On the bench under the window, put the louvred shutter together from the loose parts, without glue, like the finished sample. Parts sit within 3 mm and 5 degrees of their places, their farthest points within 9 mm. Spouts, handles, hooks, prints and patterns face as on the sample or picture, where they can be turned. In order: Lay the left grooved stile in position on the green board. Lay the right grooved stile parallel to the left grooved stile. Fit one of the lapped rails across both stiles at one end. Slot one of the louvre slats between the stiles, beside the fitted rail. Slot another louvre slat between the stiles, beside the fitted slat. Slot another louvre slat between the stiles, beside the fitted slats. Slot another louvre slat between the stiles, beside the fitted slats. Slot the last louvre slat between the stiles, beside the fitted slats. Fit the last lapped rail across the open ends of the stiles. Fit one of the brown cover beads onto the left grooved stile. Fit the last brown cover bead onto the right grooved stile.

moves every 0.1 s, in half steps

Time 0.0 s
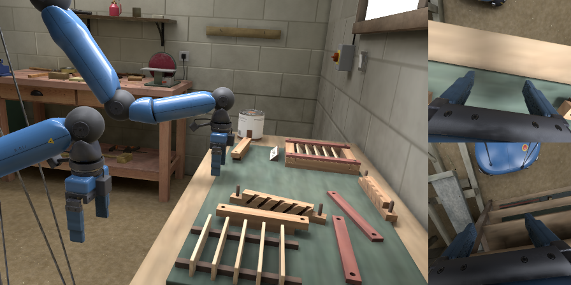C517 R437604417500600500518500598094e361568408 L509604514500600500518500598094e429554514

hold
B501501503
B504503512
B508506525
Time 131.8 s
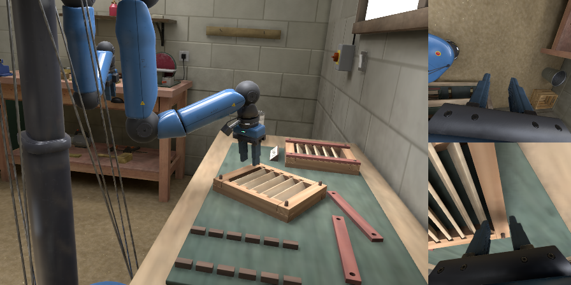C517 R536596514514598514427500568038e454562485 L379577660499597525519475595037e381562576

R517508520
R507506508
R501502502
R499510498
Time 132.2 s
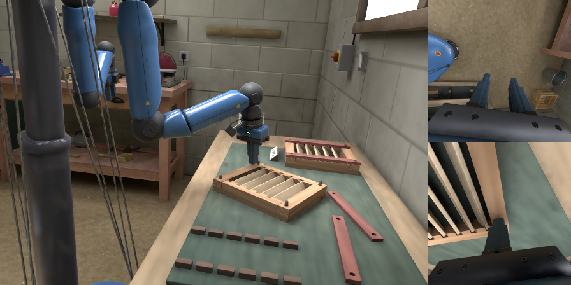C517 R538597517514598514427500568000e457562486 L379577659499597525519475595037e381562576

R500520500
R503524503
R506522504
R507528508
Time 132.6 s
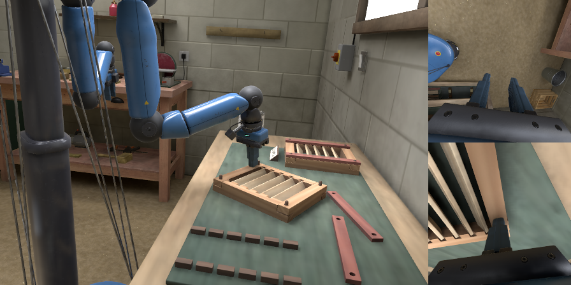C517 R538600517514598514427501568000e456562486 L379577659500597525519475595037e381562576

R510534511
hold
R510534511
hold
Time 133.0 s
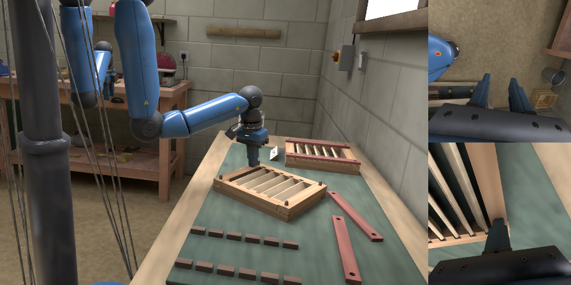C517 R538600517514598514427501568000e457562486 L378577659500597526519475595037e381562576

R510532509
R506524504
R503514501
R500500500
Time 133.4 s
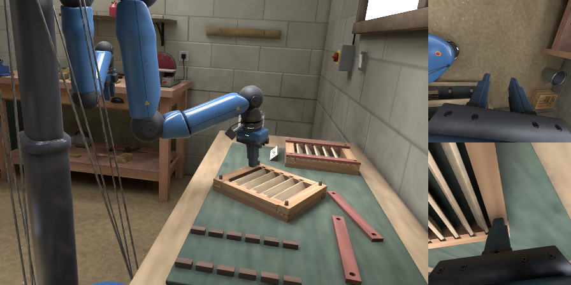C517 R538600517514598514426501568000e457562486 L379577659500597525519475595037e381562576

R500488500
R498486501
hold
hold
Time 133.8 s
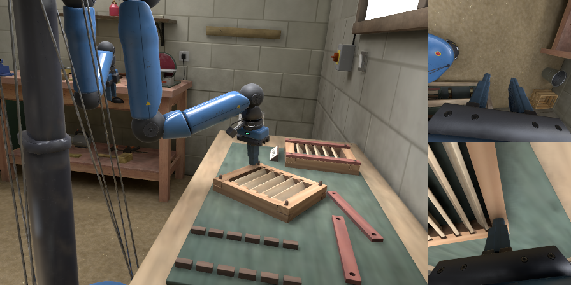C517 R538598517514598514426500568000e456562486 L380577660499597525519475595037e381562577

hold
hold
hold
R504502501
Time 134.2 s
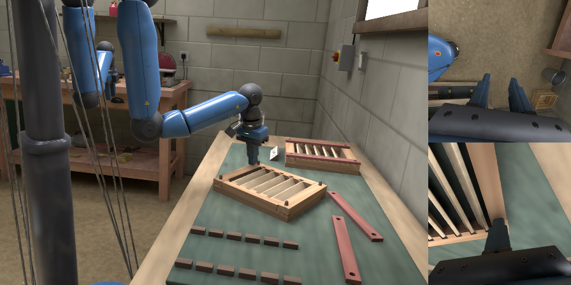C517 R538598517514598515426500568000e456562486 L379577659499597525519475595037e381562576

hold
hold
hold
R506486494500498500500
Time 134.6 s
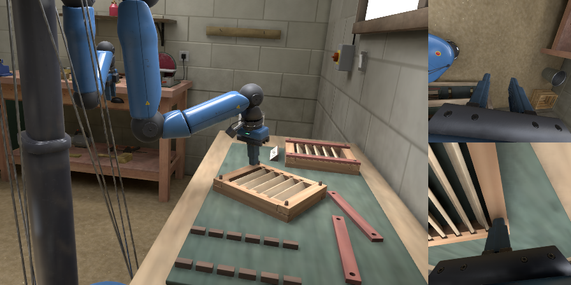C517 R538598517514598515426500568000e456562486 L379577659499597525519475595037e381562576

R518472483499494503500
R538472464495484504500
R559482444491476505540
R571492434490472508540
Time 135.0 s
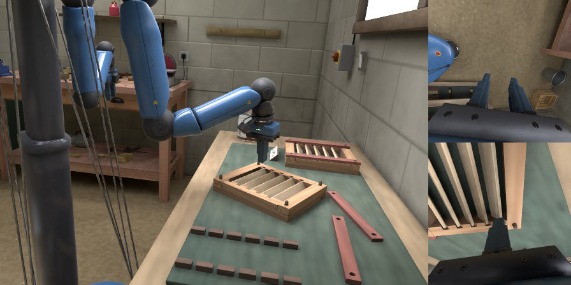C517 R546593509510599513419501559000e466561487 L379577660500597525519475595037e381562576

R575500428490472508540
R576502426489470506540
R576502426489470504540
R576502426487470504531
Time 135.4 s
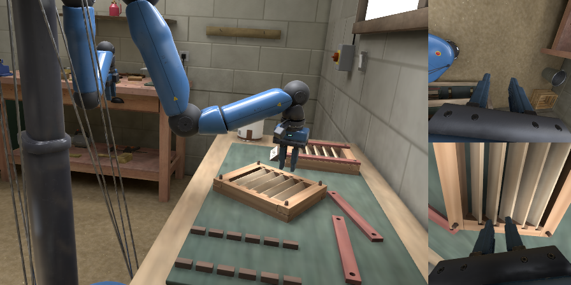C517 R563593493502600506408500539030e485556486 L379577659499597525519475595037e381562576

R576502426486470503500
R579502427485470501500
R579504427485468501500
R577504428487470500500
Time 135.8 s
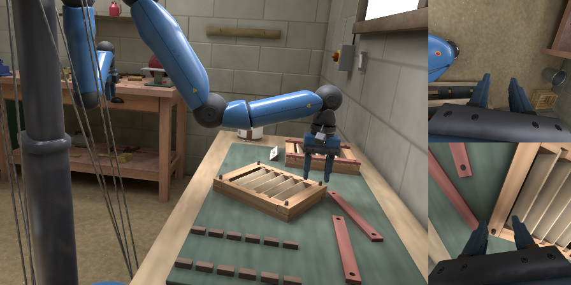C517 R580594476499600496401500516047e502547482 L379577660500597525519475595037e381562576

R575506428487472500500
R571510434487472500500
R563514443489476498500
R548518461492482496500
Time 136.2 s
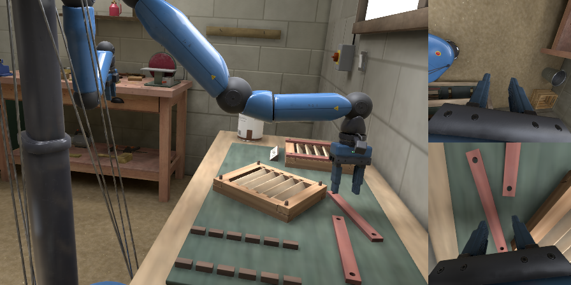C517 R596596461500599488400500495047e516534477 L379577659499597525519475595037e381562576

R530522475495488497500
R513514489
R504504499
hold
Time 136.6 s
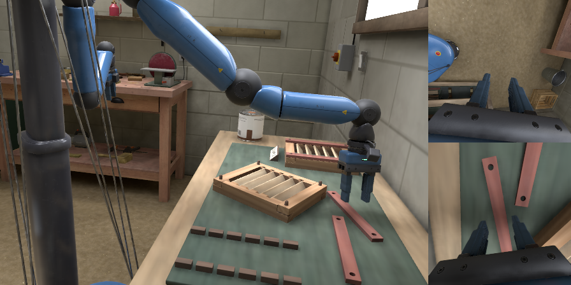C517 R600599458501599486401500490047e520530476 L379577659499597525519475595037e381562576

hold
hold
hold
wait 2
R498498501
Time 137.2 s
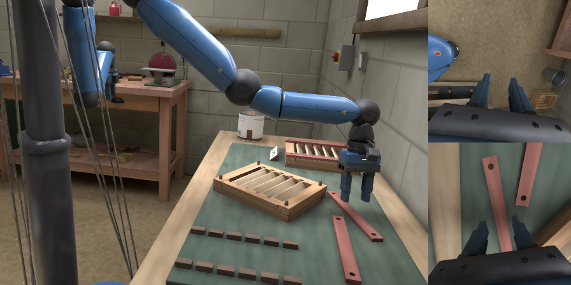C517 R600599458502599486400500490047e520530476 L379577659499597525519475595037e381562576

hold
hold
hold
R500518500
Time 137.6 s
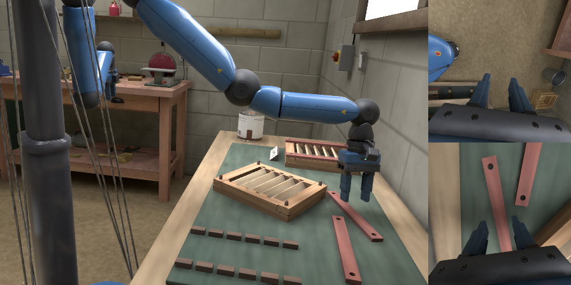C517 R600599458502599486400501490047e520530476 L379577659499597525519475595037e381562576

R498534501
R497538499
R499534498500500500460
R500524500500500500460
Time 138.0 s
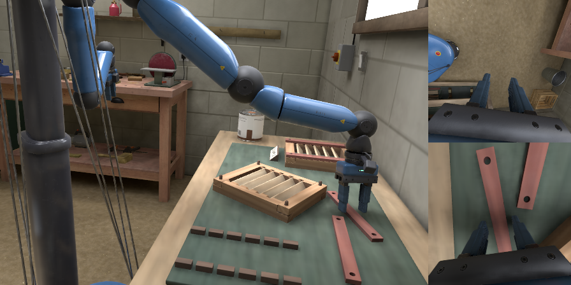C517 R599608458501599486400500490047e522528476 L379577659499597525519475595037e381562576

R498514501500500500460
R498506501
hold
R500500500500500500463
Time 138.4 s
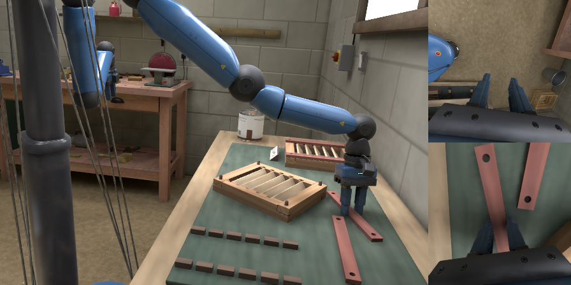C517 R599609458502599486400500490028e522527475 L379577659499597525519475595037e381562576

hold
hold
hold
R500480500
R500456500
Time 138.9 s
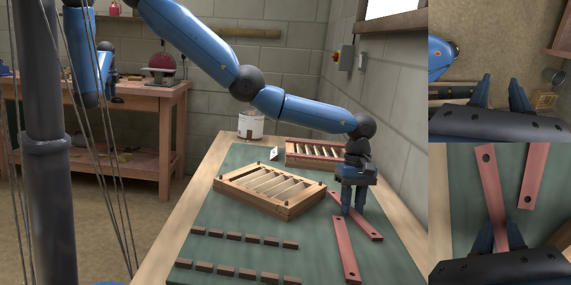C517 R599607458502599486401500490028e522528476 L379577659499597525519475595037e381562576

R497436503500498500500
R491428510501496502500
R476440529501486502500
R460460550500476500500
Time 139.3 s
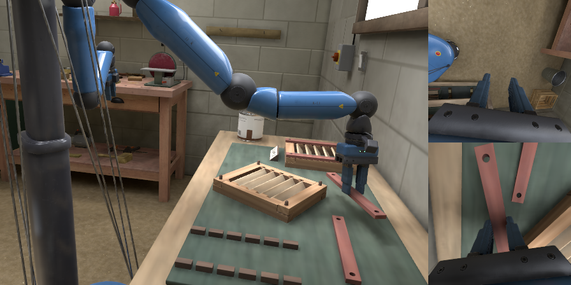C517 R597593461502599486401500485028e516535477 L379577659499597525519475595037e381562576

R447482567500470500500
R437498576501464502500
R434506579501462502500
R437506581500462500500
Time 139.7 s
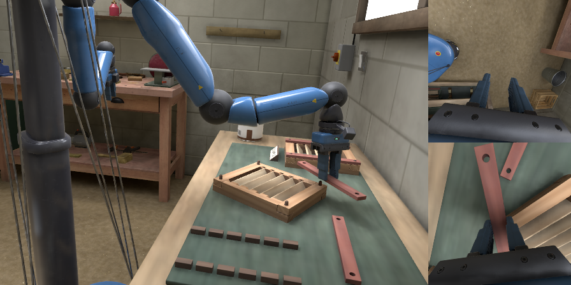C517 R584591477506599487408500460028e502547484 L379577660499597525519475595037e381562576

R438506580500462500500
R438506578501464502500
R439506576501466502500
R443506570501468502500
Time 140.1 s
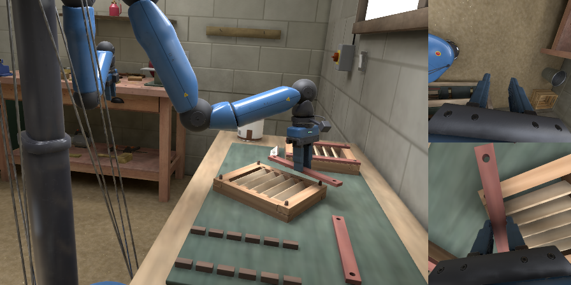C517 R570592494509599489423500436028e488554490 L379577659499597525519475595037e381562576

R459510552501474502500
R473512532500484500500
R488508515500492500500
R497504503
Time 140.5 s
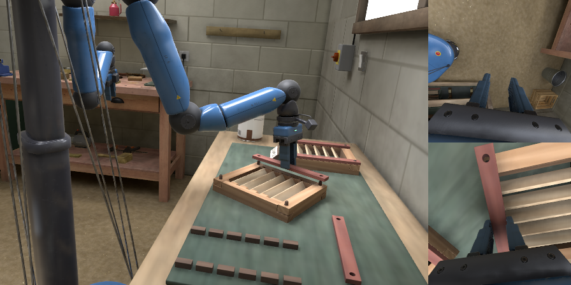C517 R564594503510599490433500426028e482556491 L379577660499597525519475595037e381562576

hold
R500500500
hold
R500500500
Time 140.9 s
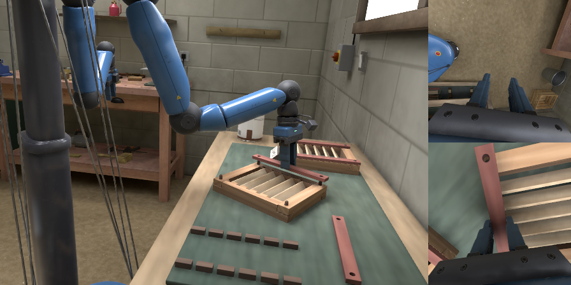C517 R564595503510599490433500426028e482556491 L379577659499597525519475595037e381562576

R503504501
R502510499502502499500
R500516500
R500518500500500500500
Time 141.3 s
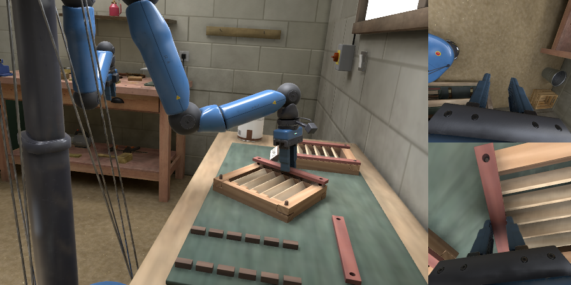C517 R564597503511599491432500426028e482557491 L379577659499597525519475595037e381562576

R500520500
R500524500
R499524498
R499518498
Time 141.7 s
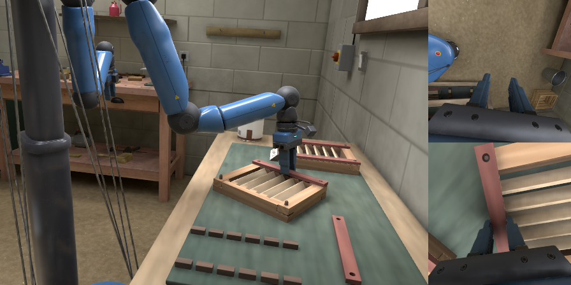C517 R564599503511599490432500426028e482557491 L379577660500597525519475595037e381562576

hold
hold
R500510500
R500502500501500502510
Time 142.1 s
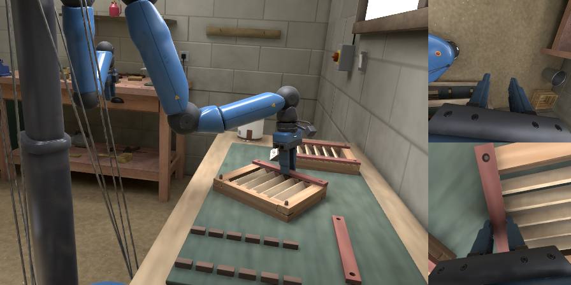C517 R564599503511599490432500426028e482557491 L379577659500597525519475595037e381562576

R498500501501500502509
hold
hold
R499500498
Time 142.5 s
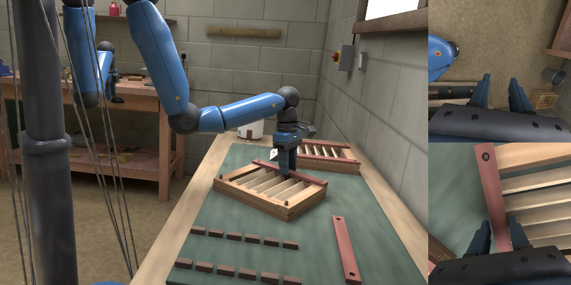C517 R564599503510599491432500426037e481557491 L379577659499597525519475595037e381562576

hold
hold
hold
R500480500
R503464497
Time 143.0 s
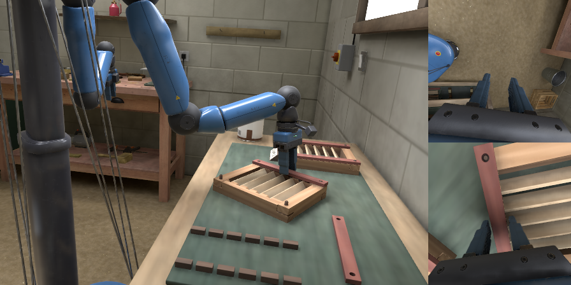C517 R564597503510599491432500426037e482557491 L379577659499597525519475595037e381562576

R525468479504500505500
R545480459510500509463
R557492449510500511500
R555504450510500511500
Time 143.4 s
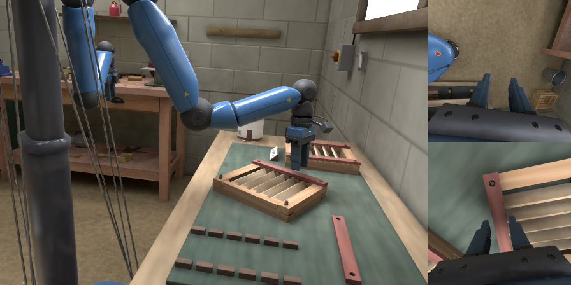C517 R572593495504600496432500426036e493552489 L379577660500597525519475595037e381562576

R542508462507500508500
R526508476504500505500
R511504490
R501502497
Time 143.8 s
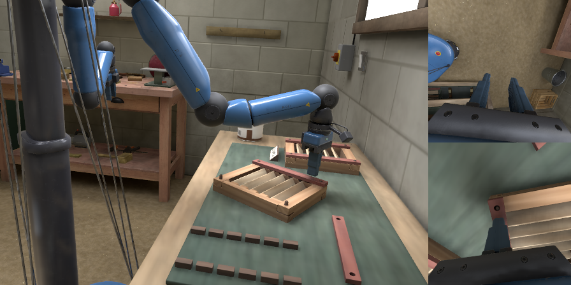C517 R579594489499600500432500426000e501548486 L380577659499597525519475595037e381562576

R496512501
R498520501
R500522500
R502522499
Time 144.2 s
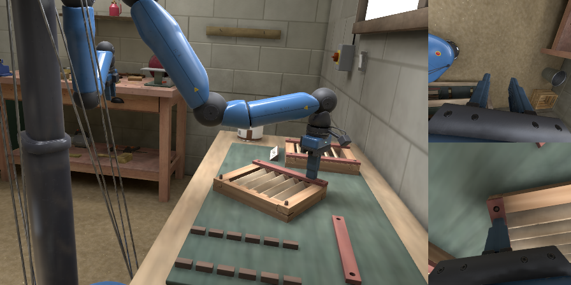C517 R579597489500600500432500426000e500548486 L379577660500597525519475595037e381562576

R502526499
R502532499
hold
hold
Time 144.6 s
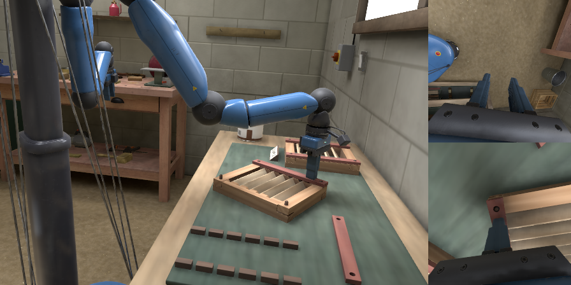C517 R579597489501600500432500426000e500548486 L378577660500597525519475595037e381562576

R502522499
R502510499
R502496499
R502484499
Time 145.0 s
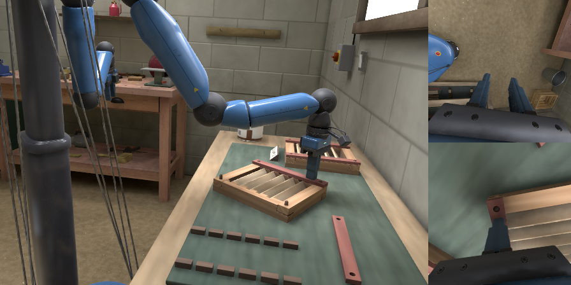C517 R579597489500600500432500426000e500548486 L379577659499597525519475595037e381562576

R500484500502500499500
hold
hold
hold
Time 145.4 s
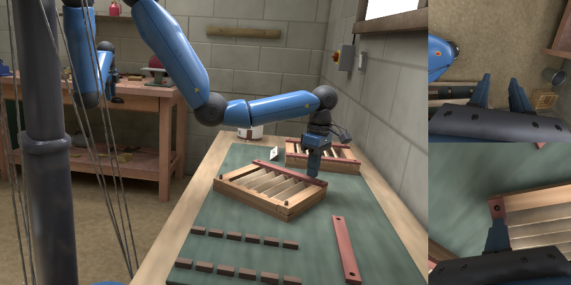C517 R579595489500600501432500426000e500548486 L379577659499597525519475595037e381562576

hold
hold
R502490489500506500500
R502482474497512499500
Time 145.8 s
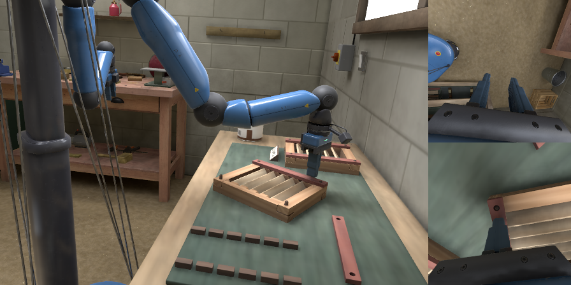C517 R579595489500600500431500428000e500548486 L379577660499597525519475595037e381562576

R500486451497520499500
R500496432497528499540
R502502419497534497540
R503506415497536497540
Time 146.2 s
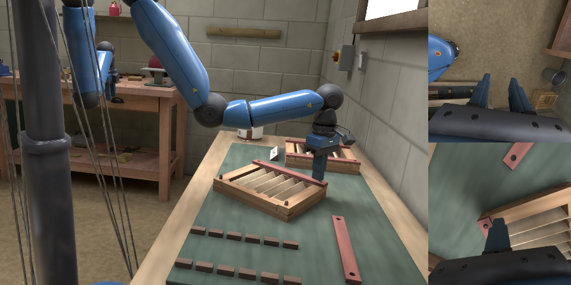C517 R579593475502600498418500443000e500548481 L379577660500597525519475595037e381562576

R501508415495536497540
R501506417495536497540
R501506417495536497536
R501506415493538498500
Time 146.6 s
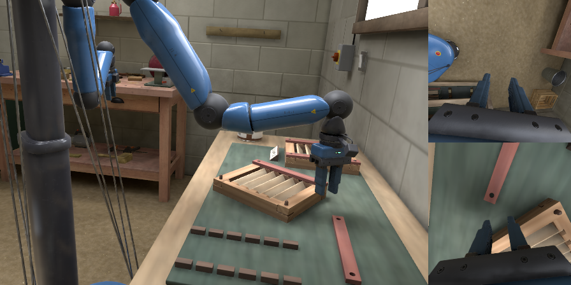C517 R580595456502600495405500468039e501547474 L379577659499597525519475595037e381562576

R503506415494538500500
R501508415496536499500
R501508415496536499500
R500508418494534500500
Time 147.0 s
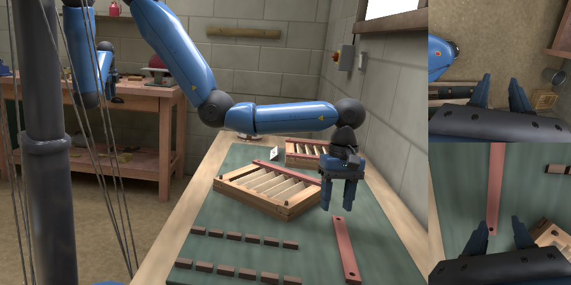C517 R580597437500600491400500497046e504543467 L379577659499597525519475595037e381562576

R502506423494532500500
R500508432496530499500
R501508447496524499500
R500510464498516501500
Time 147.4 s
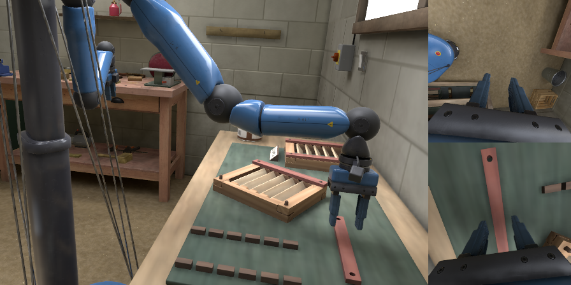C517 R580599422497599487402500519046e508538460 L379577659499597525519475595037e381562576

R500506481498508501500
hold
hold
hold
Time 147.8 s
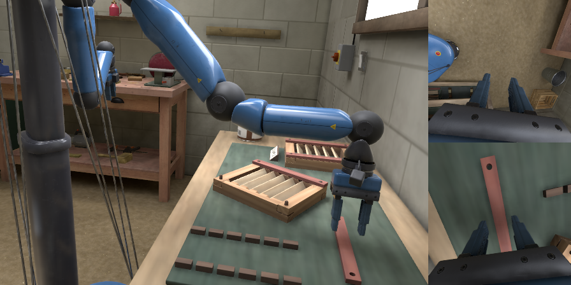C517 R580599419497599487403500523046e509537459 L379577659499597525519475595037e381562576

hold
R500516500
R501534502500498500500
R501538502
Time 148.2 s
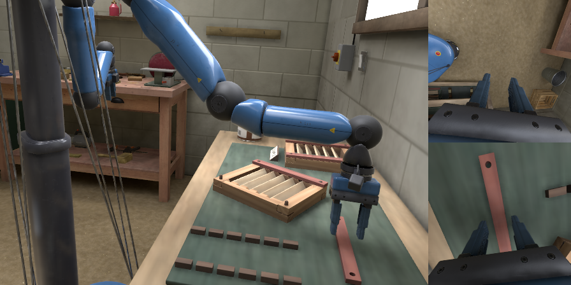C517 R580603419497599487402500522046e509537459 L379577659499597525519475595037e381562576

R501532502499498498460
R500524500499500498460
R500516500500500500460
hold
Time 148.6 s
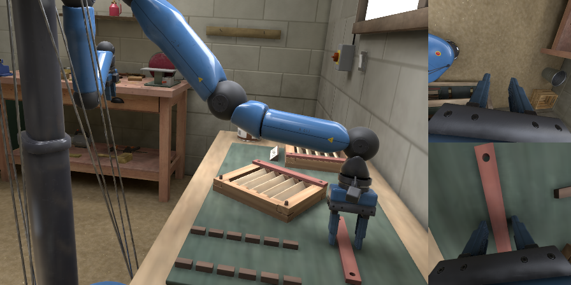C517 R580609420497599486402500522046e510536459 L379577659499597525519475595037e381562576

R500500500
R500500500500500500465
hold
hold
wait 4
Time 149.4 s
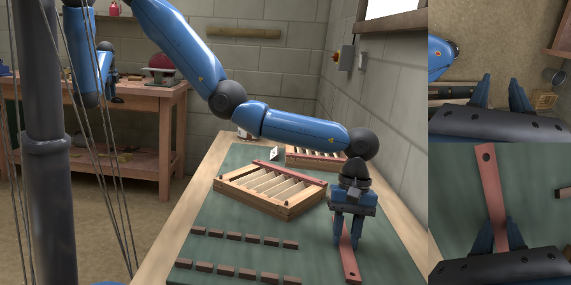C517 R580609420497599486402500522028e510536459 L379577659499597525519475595037e381562576

R496480501
R493460504500496500500
R484446516500490500500
R470442529500482500500
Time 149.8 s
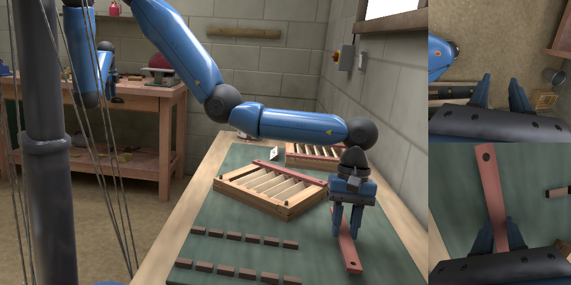C517 R579602421498599486402500518028e506540461 L380577659499597525519475595037e381562576

R455450543500474500500
R446464552501468502500
R441476556501464502500
R441486556500464500500
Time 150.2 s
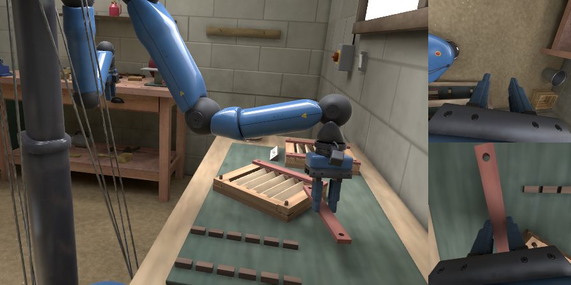C517 R568593432501599486400501495028e494550468 L379577660499597525519475595037e381562576

R441490556500464500500
R441490556501464502500
R440490558501464502500
R440488558501462502500
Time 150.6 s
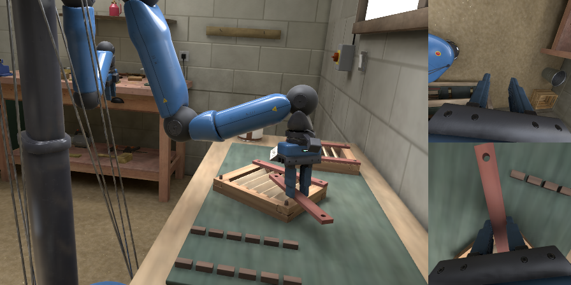C517 R554590444505599486405501468028e479557475 L379577659499597525519475595037e381562576

R440488558501462502500
R441490558500464500500
R443494555500466500500
R444498553500466500500
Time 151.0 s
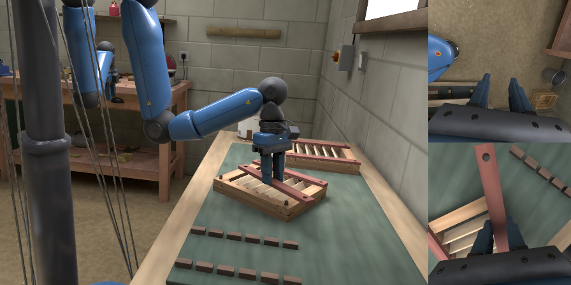C517 R541588457509599488418500442028e464561481 L379577660499597525519475595037e381562576

R449508549502468499500
R455518543503472501500
R470528529501482502500
R486532515500492500500
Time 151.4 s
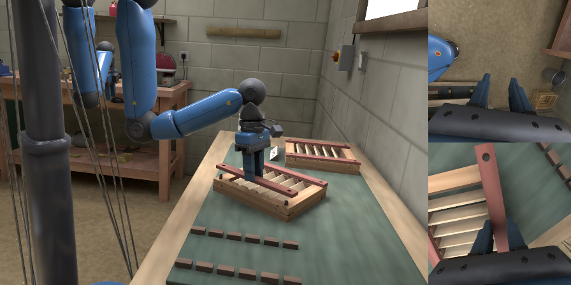C517 R532592467511599490432500427028e452562484 L379577660499597525519475595037e381562576

R495522504
R500508500
R500500500500500500500
hold
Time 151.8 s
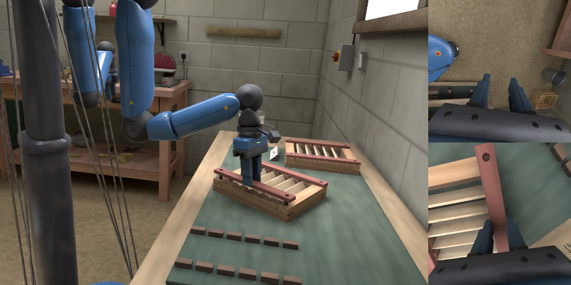C517 R531595467511599491433501426028e450562484 L379577659499597525519475595037e381562576

hold
hold
hold
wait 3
R502502499501498502500
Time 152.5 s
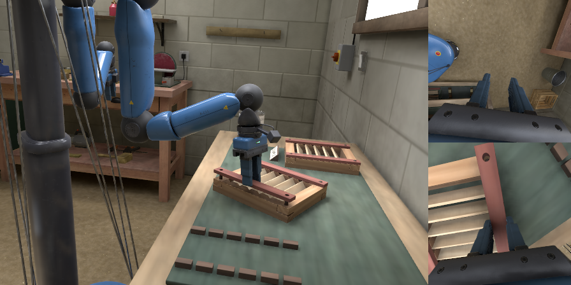C517 R531595467511599491433500426028e450562484 L379577659499597525519475595037e381562576

R502510499
R500518500
R500518500
R500518500
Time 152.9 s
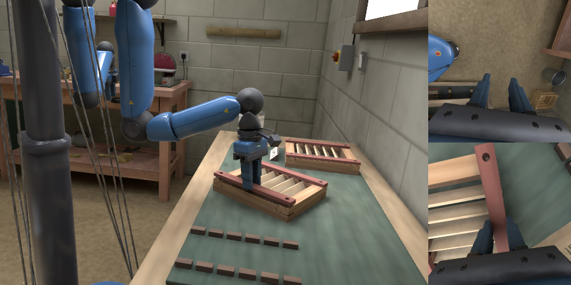C517 R531597467510599491433500426028e450562484 L379577660499597525519475595037e381562576

R499522498
R499522498
R500516500
hold
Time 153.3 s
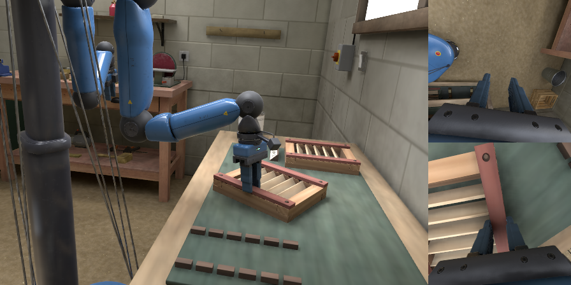C517 R531599467511599491433501426028e449562484 L379577660500597525519475595037e381562576

hold
R500508500
R500502500498500501510
R500500500500500500509
